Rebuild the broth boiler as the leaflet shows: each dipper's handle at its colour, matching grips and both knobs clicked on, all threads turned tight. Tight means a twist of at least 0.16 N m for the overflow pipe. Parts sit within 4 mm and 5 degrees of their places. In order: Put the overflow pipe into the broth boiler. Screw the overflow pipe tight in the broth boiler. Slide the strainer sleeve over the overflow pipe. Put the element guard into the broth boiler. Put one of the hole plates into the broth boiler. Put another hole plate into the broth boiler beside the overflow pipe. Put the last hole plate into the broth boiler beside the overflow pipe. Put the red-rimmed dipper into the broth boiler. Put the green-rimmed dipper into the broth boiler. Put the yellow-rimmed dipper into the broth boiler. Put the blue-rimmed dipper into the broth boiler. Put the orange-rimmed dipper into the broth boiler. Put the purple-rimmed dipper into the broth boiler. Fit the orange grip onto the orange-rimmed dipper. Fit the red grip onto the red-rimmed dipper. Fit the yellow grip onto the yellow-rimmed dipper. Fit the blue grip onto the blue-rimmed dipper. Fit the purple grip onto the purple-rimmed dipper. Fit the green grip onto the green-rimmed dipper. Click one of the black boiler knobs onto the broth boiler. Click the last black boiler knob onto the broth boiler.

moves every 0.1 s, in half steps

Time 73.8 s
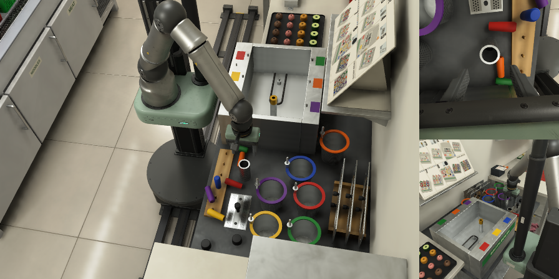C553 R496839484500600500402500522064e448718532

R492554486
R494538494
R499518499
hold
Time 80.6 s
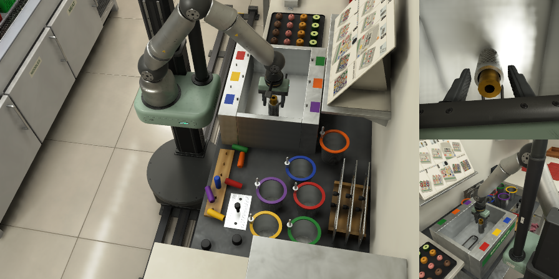C553 R527845547499600500402499521058e466722550

R499414493500496500500
R494402480500488500500
R484406456500478500500
R473424431500468500500
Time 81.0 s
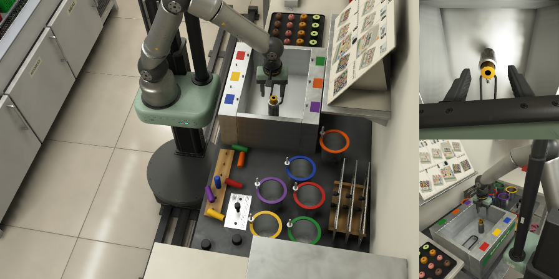C553 R525825540500600500400500509058e453715551

R465456408500462500500
R458484395500458500500
R456502388501454501500
R456508388500450500500
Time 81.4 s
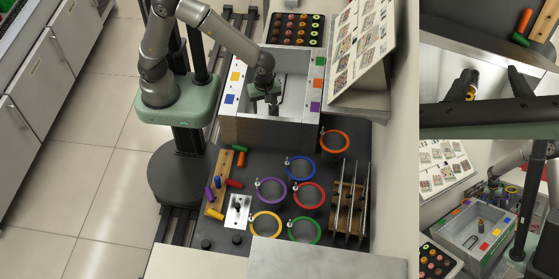C553 R515822517500600501403500476058e445713545

R458512390499450501500
R456512391499448501500
R456512391500446500500
R455510390500448500500
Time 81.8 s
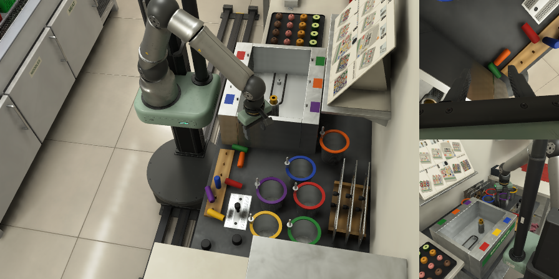C553 R506824493500600501420500440058e443715535

R455510390500448500500
R458512390499448499500
R456512391499450499500
R458516392499452501500e492528443
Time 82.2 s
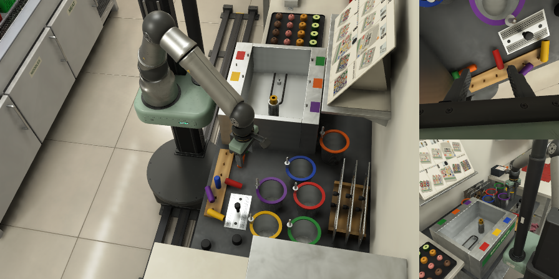C553 R496827469500600501448501415058e439720522

R458530395499456501500
R460548404500460500500
R469570421499466499500
R479584442499472499500
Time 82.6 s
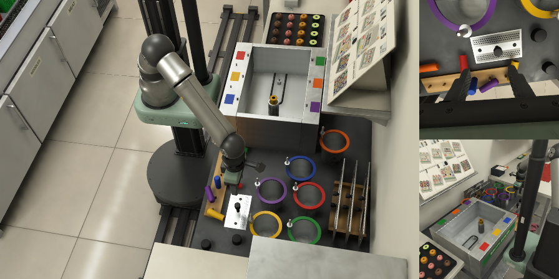C553 R488839449500600501474501403058e438729508

R489582466499484501500
R494574483
R500556494499500499500
R499540499
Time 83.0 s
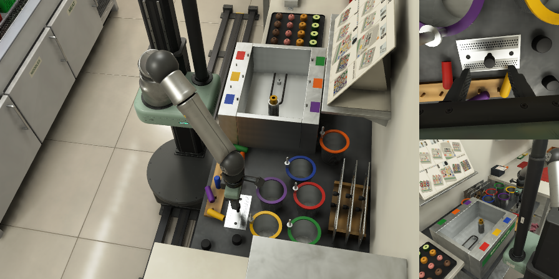C553 R487854446500600500478500402058e439738499

R499520499
hold
R500500500
hold
R500504500500500500486
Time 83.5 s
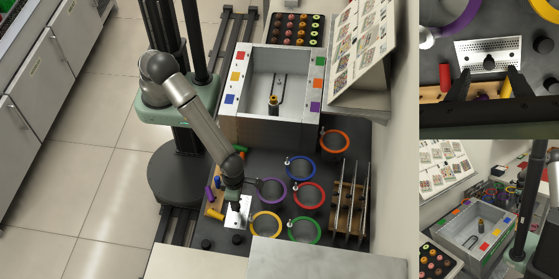C553 R487855446500600500478500402058e440739498

R501520501
R503536500
R501540499
R500536500
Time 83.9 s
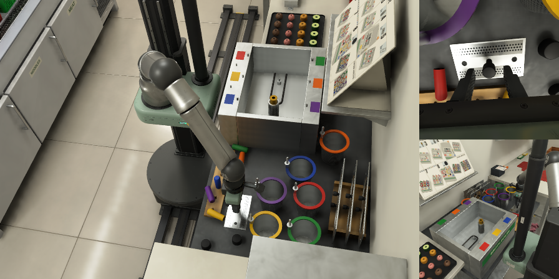C553 R487863446500600500478500402044e441743496

R500530500
R500524500
R500512500
hold
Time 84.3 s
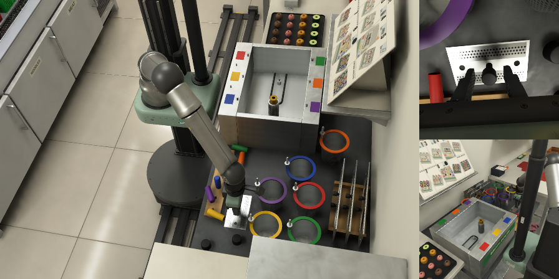C553 R487867446500600500478500402044e443746494

hold
hold
R500500500500500500460
R500500500500500500460
R500500500500500500460
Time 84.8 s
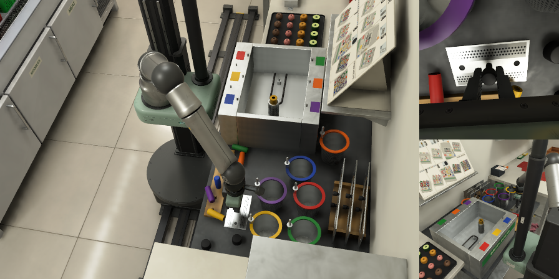C553 R487867446500600500478500402021e443746494

R500500500500500500490
R503488500500500500490
R511466503500500500490
R514436508
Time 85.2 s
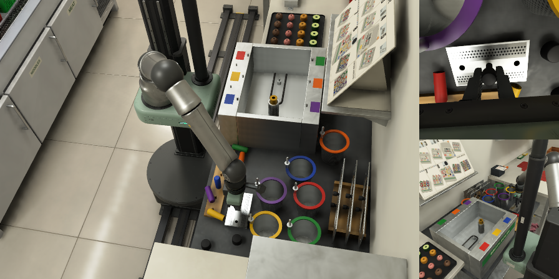C553 R488862446500600500478500402021e442744495

R508406517
R500386523
R496378524
R497376528
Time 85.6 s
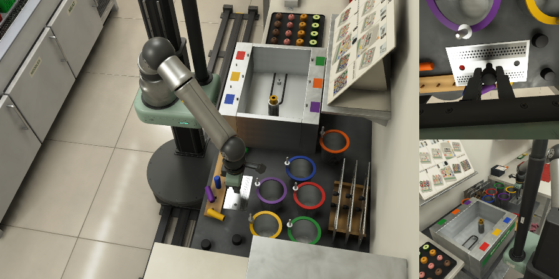C553 R488837451501600500478500402021e438731506

R500376534
R506382545
R511394562
R520416585
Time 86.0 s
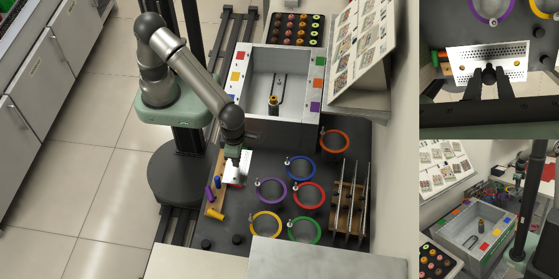C553 R490812463501600500478500402021e433719521

R527440603
R534468616
R538492620
R541510620
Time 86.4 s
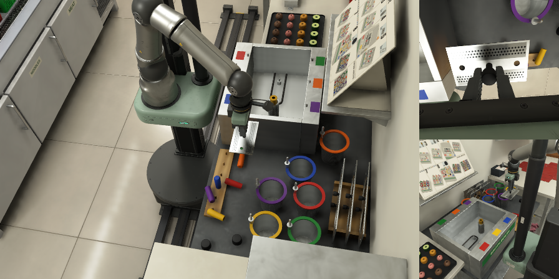C553 R498807488500600500478500402021e431712536

R540516619
R541518620
R542518619
R544518617
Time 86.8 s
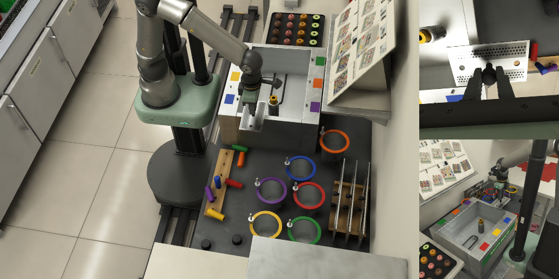C553 R507811514500600500478500402021e433710545

R547518617
R547518617
R547516617
R547518617
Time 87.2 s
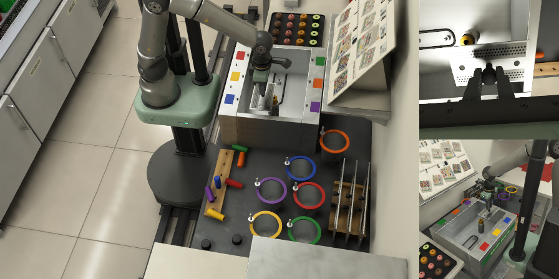C553 R518815540500600500478500402021e439710548

R549518617
R551522616
R549528615
R544546603
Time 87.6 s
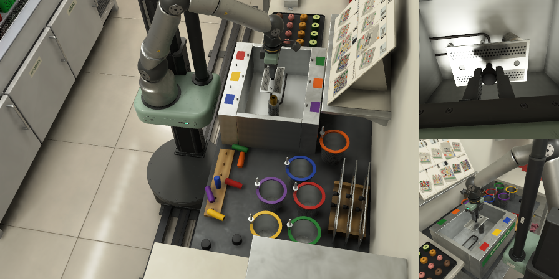C553 R529821566500600500478500402021e451714549

R537570588
R528584565
R517584540
R507572518
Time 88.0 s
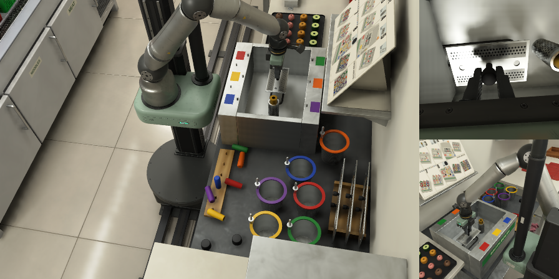C553 R534839578500600500478500402021e467723551

R501554507
R500532503
R500512500
hold
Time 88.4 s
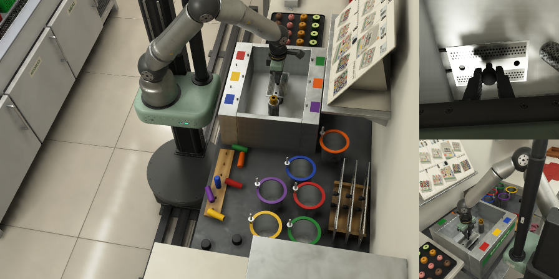C553 R534845579500600500478500402021e472726552

hold
R499510499
R500520497
R500524497
